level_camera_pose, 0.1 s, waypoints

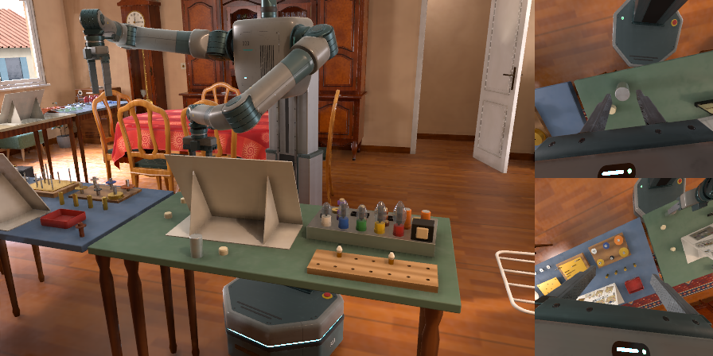R -633 158 1682, 0 100 0, 64 0 -77, 128. L -272 506 1672, 0 100 0, 92 0 -38, 58. Base. Camera 1394, -1 29 96, 100 2 0
R342539670500600500564500423128 L432626668500600500592500462058 B500500500

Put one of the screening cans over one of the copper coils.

R342540670 L431637668500600500592500462061
